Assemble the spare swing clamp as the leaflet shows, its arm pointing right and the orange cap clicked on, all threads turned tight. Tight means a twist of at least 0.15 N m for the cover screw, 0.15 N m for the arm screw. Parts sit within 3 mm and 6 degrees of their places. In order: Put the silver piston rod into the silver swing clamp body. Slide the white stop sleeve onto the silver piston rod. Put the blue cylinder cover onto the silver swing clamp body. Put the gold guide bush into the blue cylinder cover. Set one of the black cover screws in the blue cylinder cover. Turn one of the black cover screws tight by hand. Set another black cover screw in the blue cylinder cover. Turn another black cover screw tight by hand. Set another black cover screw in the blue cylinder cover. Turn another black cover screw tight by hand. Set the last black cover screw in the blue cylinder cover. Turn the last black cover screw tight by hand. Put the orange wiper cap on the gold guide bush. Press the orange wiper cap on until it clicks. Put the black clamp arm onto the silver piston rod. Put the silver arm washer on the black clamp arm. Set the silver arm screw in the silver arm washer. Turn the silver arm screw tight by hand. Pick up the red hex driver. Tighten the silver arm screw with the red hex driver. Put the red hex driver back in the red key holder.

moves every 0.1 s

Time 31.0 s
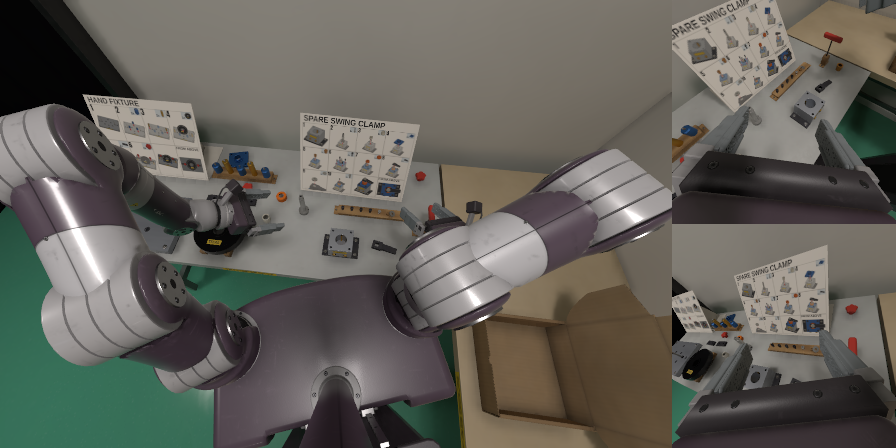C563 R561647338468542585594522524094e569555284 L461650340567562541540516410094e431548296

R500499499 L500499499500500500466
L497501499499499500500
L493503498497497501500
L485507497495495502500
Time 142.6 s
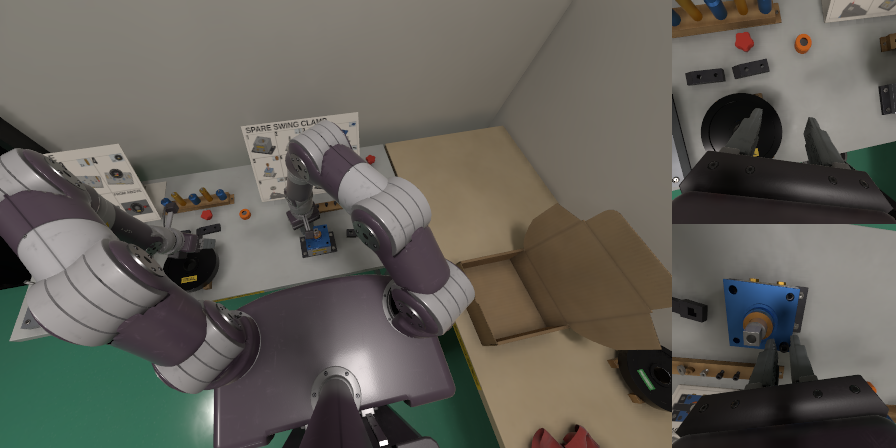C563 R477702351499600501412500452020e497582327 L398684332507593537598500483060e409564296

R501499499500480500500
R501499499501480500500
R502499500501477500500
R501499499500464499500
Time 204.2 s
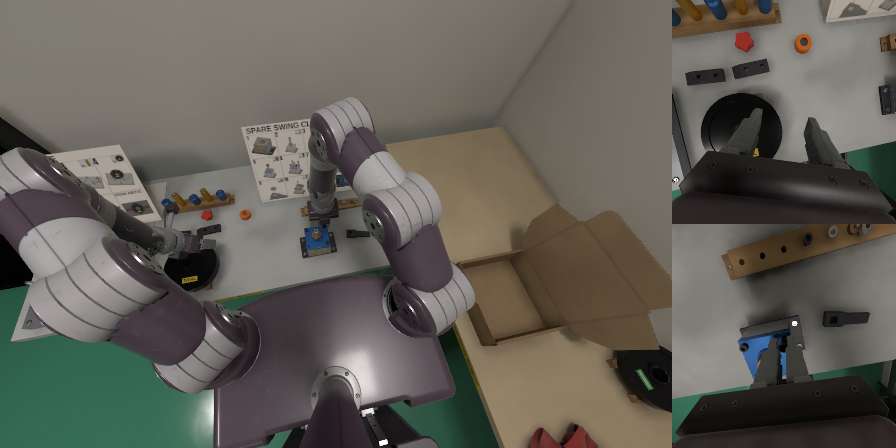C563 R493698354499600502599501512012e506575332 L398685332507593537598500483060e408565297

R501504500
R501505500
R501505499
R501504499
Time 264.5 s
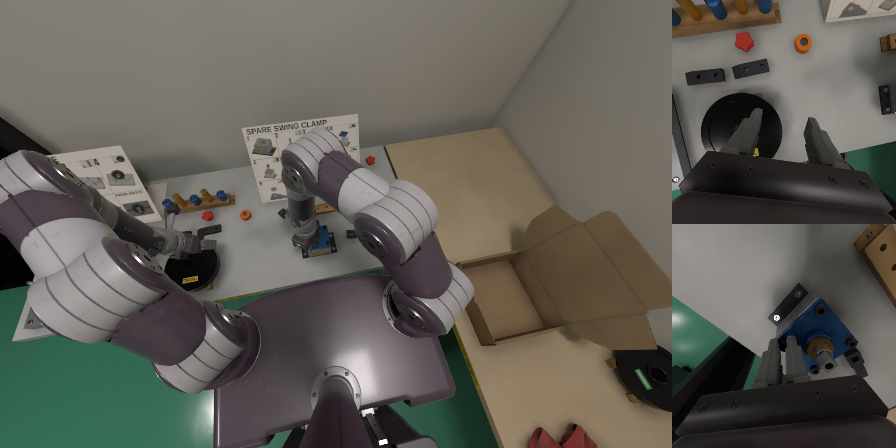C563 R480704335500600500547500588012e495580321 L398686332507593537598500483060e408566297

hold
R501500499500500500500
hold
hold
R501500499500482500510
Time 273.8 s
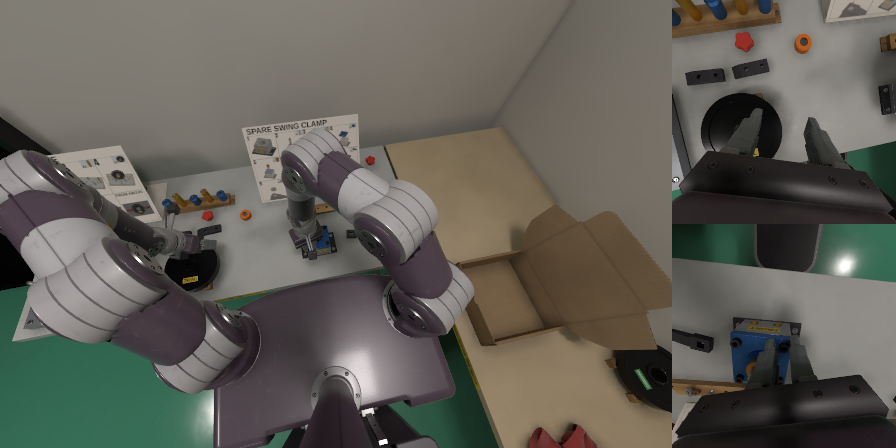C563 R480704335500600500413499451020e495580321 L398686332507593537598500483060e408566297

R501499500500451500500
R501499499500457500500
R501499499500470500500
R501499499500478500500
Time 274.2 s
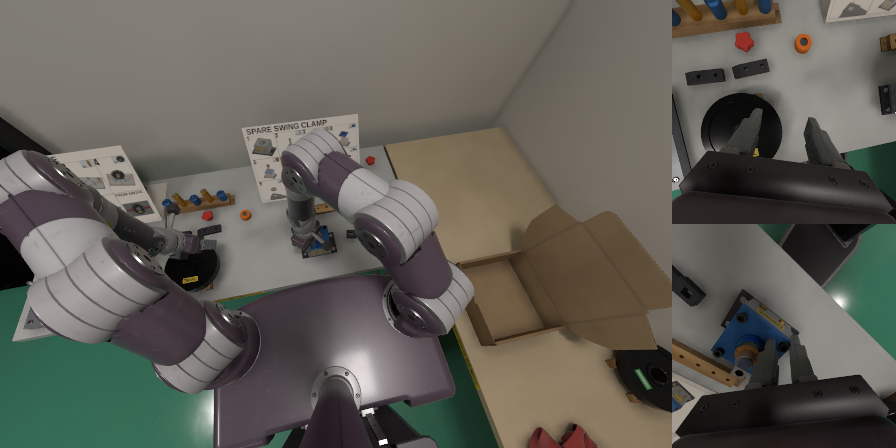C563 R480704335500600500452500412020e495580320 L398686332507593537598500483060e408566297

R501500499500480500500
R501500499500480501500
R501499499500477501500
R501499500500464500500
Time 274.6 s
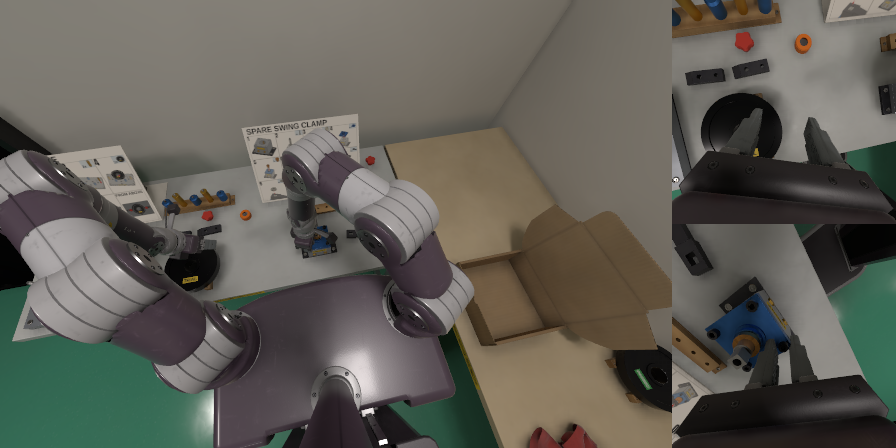C563 R480704335499600499484499401020e495580320 L398686332507593537598500483060e408566297

R501499499500449500500
R502500499500441500500
R502499499500442501500
R502499499500455501500
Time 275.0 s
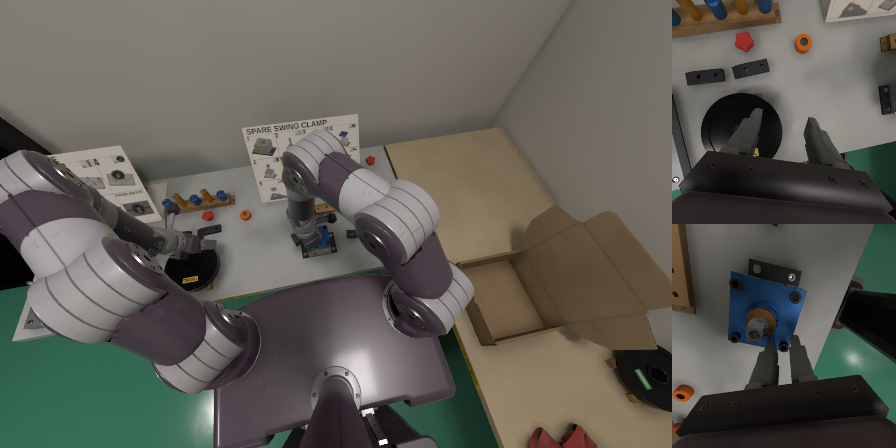C563 R480704335500600499560500420020e496580320 L398686332507593537598500483060e408566297

R501499499500471501500
R501499499501478500500
R501499499501479500500
R501499499500480500500
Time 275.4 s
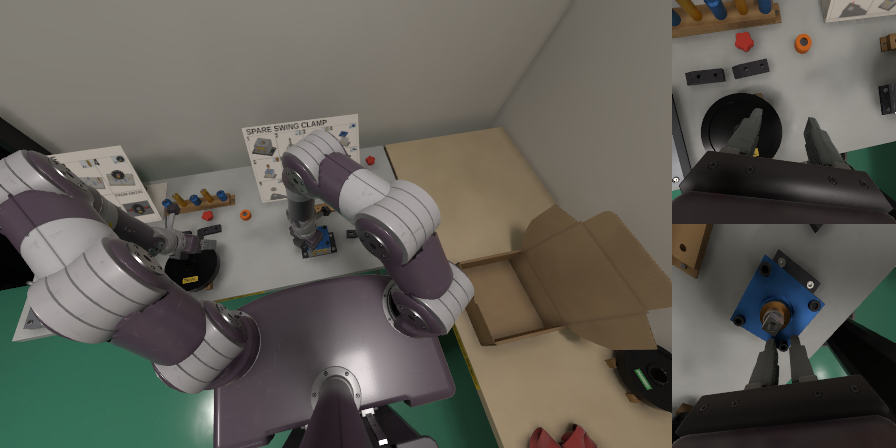C563 R480704335500600500583500445020e496580320 L398686332507593537598500483060e408566297

R501500500500477500500
R501500500500464501500
R502499499500450501500
R502499499500448500500
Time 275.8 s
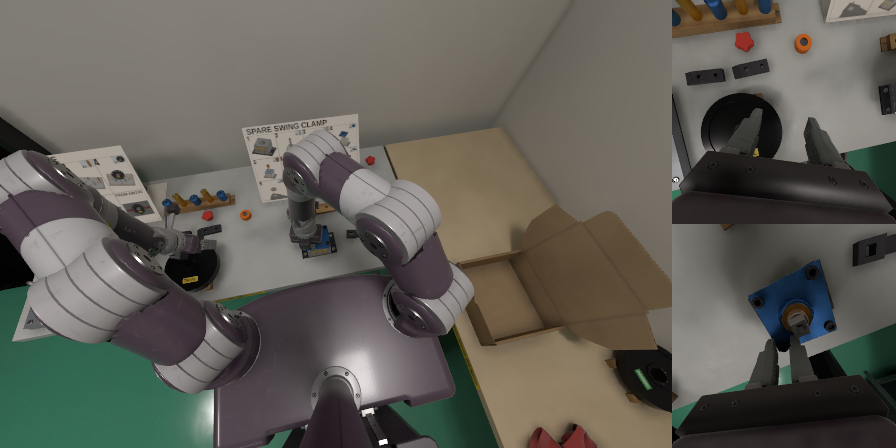C563 R480704335499600500599501489020e496580320 L398686332507593537598500483060e408566297

R501499499500455500500
R501499499500473500500
R501499500500490501500
hold
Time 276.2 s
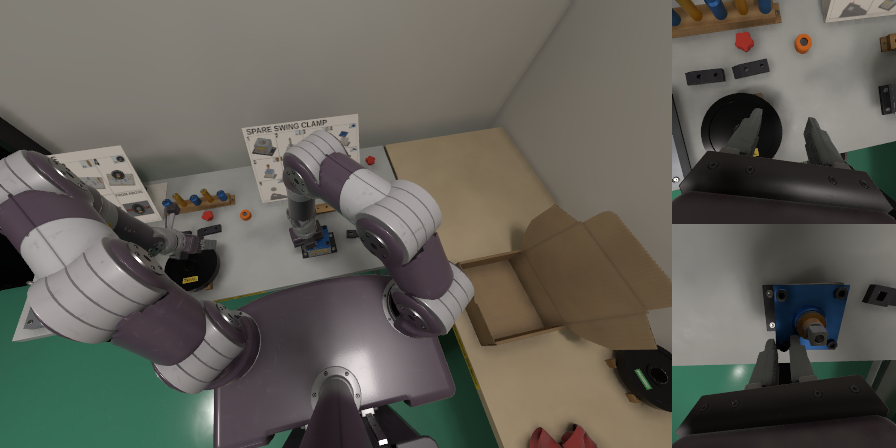C563 R480704335500600499595501532020e496580320 L398686332507593537598500483060e408566297

hold
hold
R501499499500518500480
R501499499500537500500
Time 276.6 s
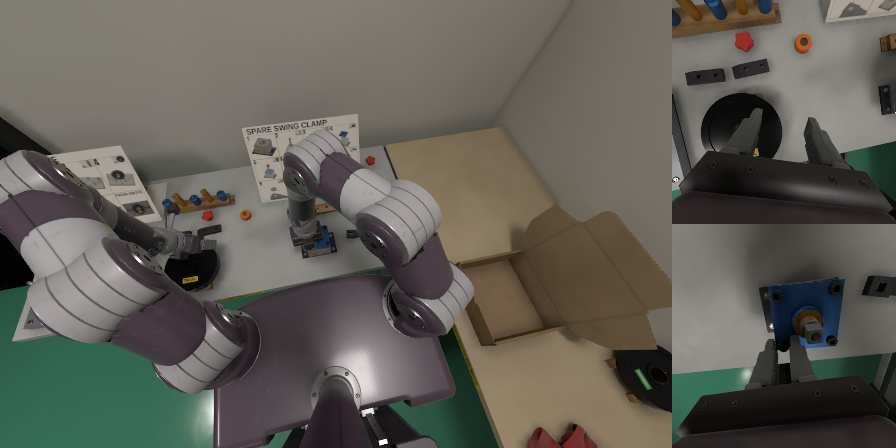C563 R480704335499600499599501515012e496580320 L398686332507593537598500483060e408566297

R501500499500551499500
R501500499500557499500
R501500499500560499500
R501500499500561500500
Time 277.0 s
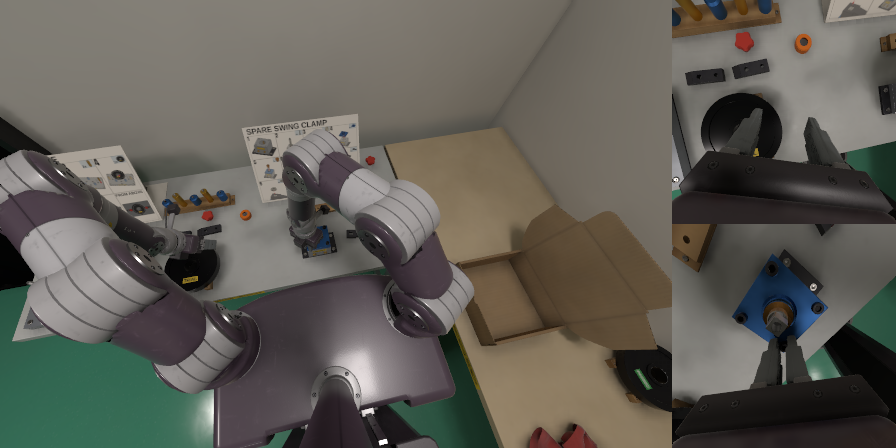C563 R480704335500600500579500438012e496580320 L398686332507593537598500483060e408566297

R501500499500562500500
R501500499500562499500
R501500499500561499500
R501500499500561500500
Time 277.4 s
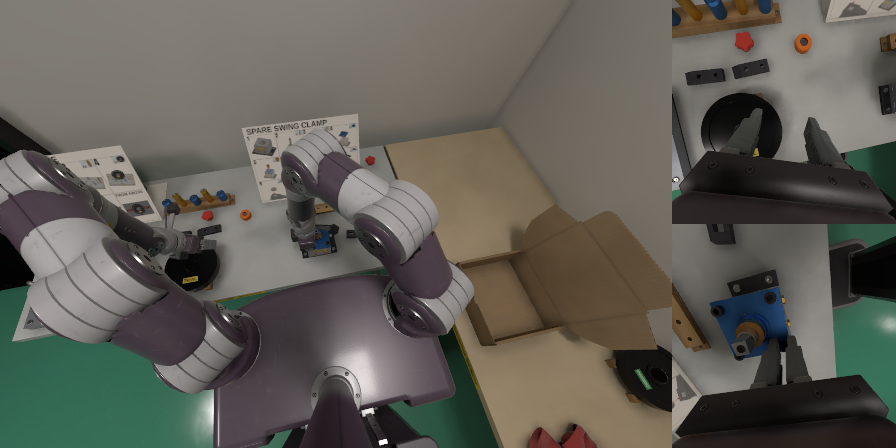C563 R480704335500600500501500400012e495580320 L398686332507593537598500483060e408566297

R501500499500561500500
R501500499500559500500
R501500499500545500500
R501500499500530500500
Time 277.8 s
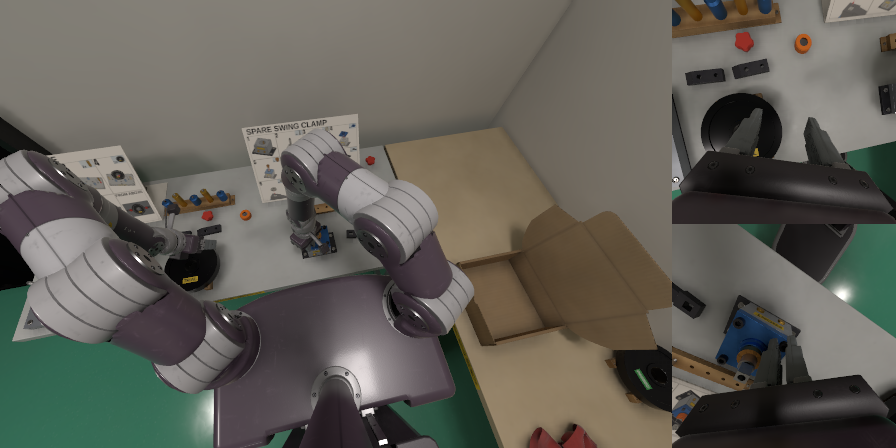C563 R480704335500600500434500425012e495580320 L398686332507593537598500483060e408566297

R501500499500523500500
R501500499500521500500
R501500499500520500500
R501500499500520500500
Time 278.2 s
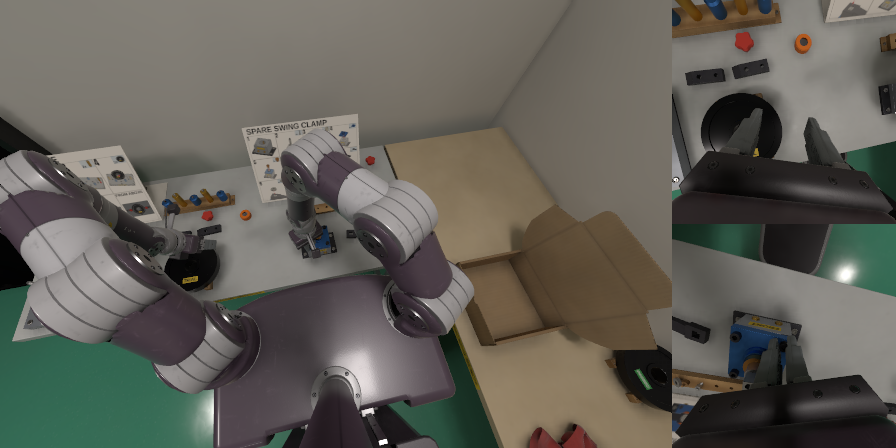C563 R480704336500600500414500448012e495580320 L398686332507593537598500483060e408566297

R501500499500520500500
R501500499500520500500
R501499499500493500500
hold
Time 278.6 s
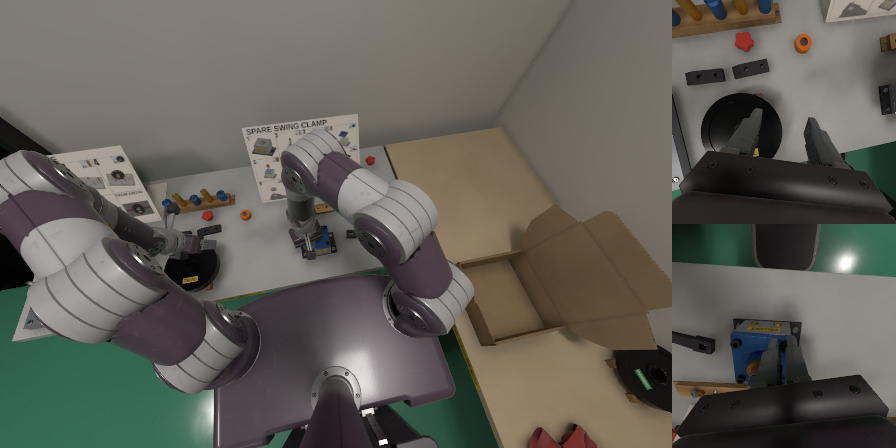C563 R480704335500600500411500454012e495580320 L398686332507593537598500483060e408566297

hold
hold
hold
R501499499500516500500
R501499499500533500500
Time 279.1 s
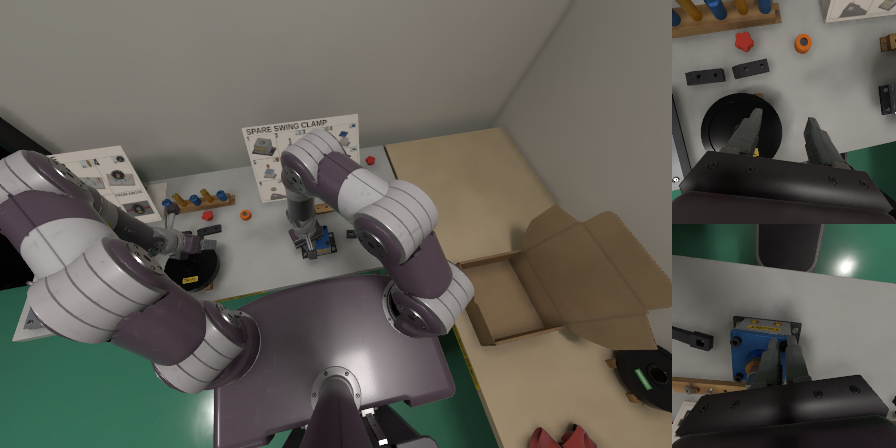C563 R480704335500600500408500460012e495580320 L398686332507593537598500483060e408566297

R501499499500545500500
R501499499500551500500
R501499499501554500500
R501499499501554500500
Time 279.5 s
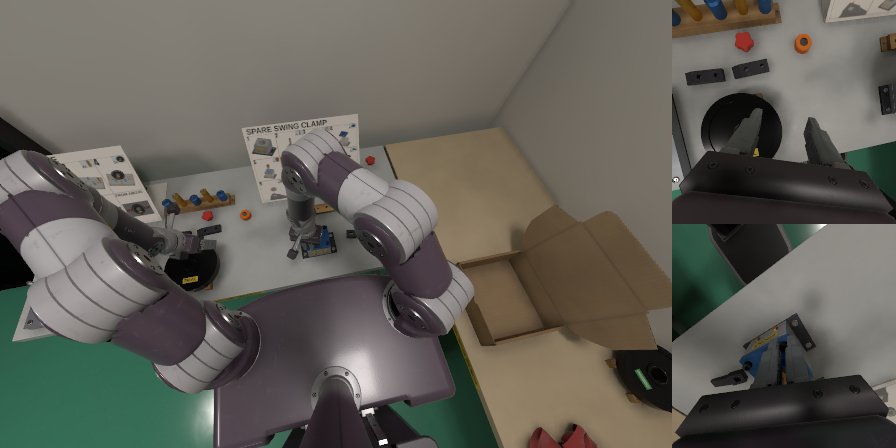C563 R480704336500600500405500530012e495580320 L398686332507593537598500483060e408566297

R501499499500555500500
R501499499500555500500
R501499499500554500500
R501499499501554500500
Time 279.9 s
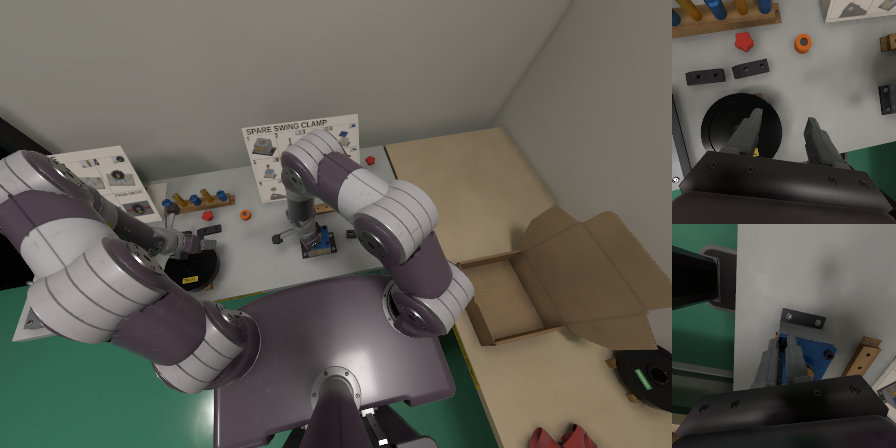C563 R480704335500600500455500589012e495580320 L398686332507593537598500483060e408566297

R501499499501555500500
R501499499500554500500
R501500499500548500500
R501500499500537500510
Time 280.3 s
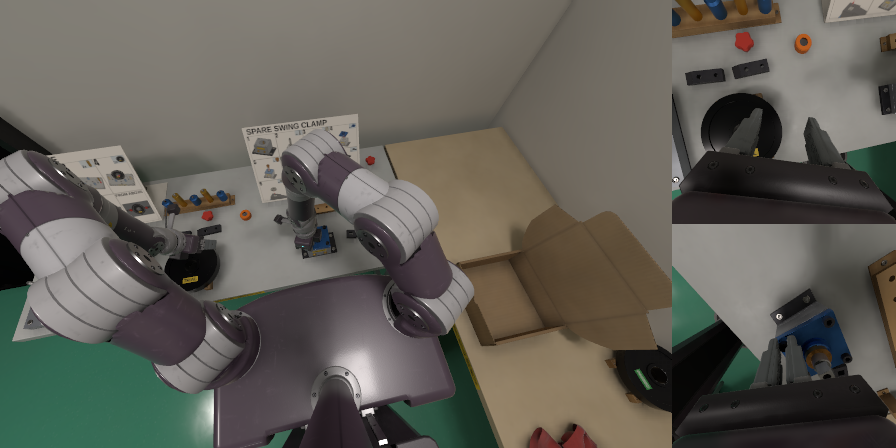C563 R480704335500600500529500596012e495580320 L398686332507593537598500483060e408566297

R501499499501506500508
R501499500500474500500
R501499500500452500500
R501500500500442501500
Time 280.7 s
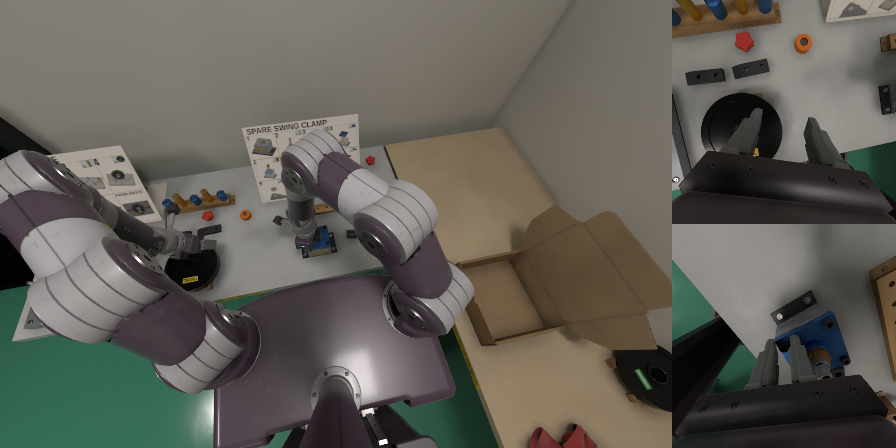C563 R480704336500600500507500600019e495580320 L398686332507593537598500483060e408566297

R501499499500439501500
R501499499500438500500
R501499499500438500500
R501500500499439500500
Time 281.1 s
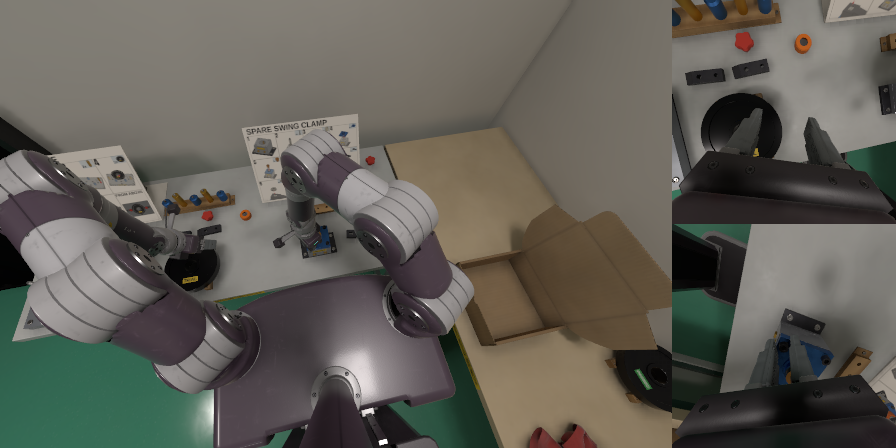C563 R480704335500600500434500575020e495580320 L398686332507593537598500483060e408566297

R501499500499440500500
R501499499500439500500
R501499499500439501500
R501499499500438501500
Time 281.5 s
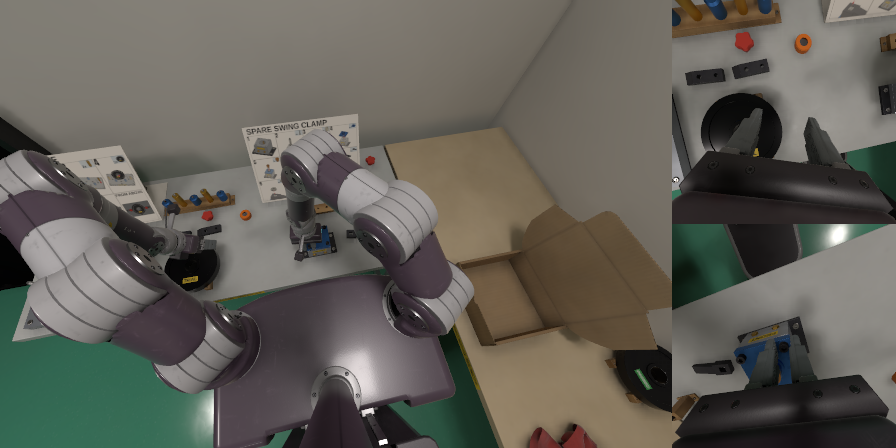C563 R480704335500600500400500497020e495580320 L398686332507593537598500483060e408566297

R501499499500439500500
R501500499500439500500
R501500499500439500500
R501499500500439500500
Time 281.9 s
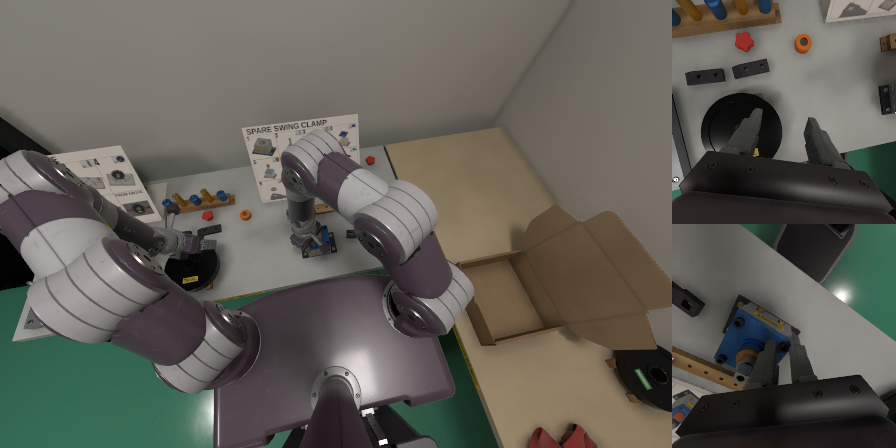C563 R480704335500600500449500414020e495580320 L398686332507593537598500483060e408566297

R501499499500439500500
R501499499500439500500
R502499499500439500500
R502499499500438500500
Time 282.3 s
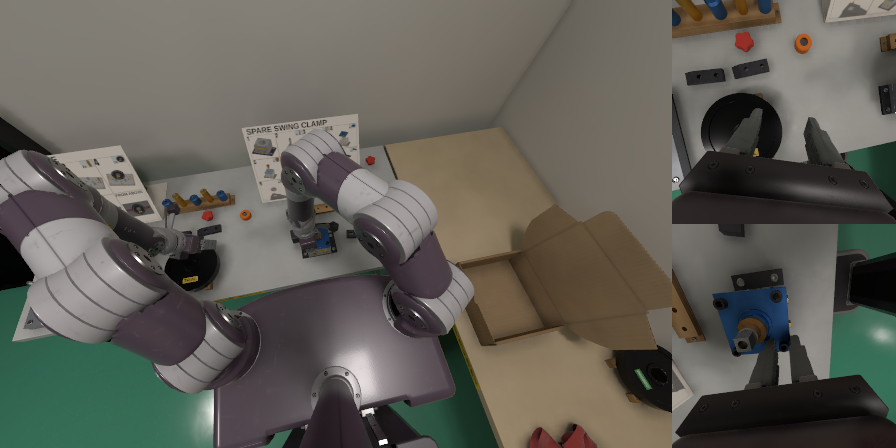C563 R480704335500600500523500403020e495580320 L398686332507593537598500483060e408566297

R501499499500438500500
R501500499500439500500
R502500499500439500500
R502499499500441501500
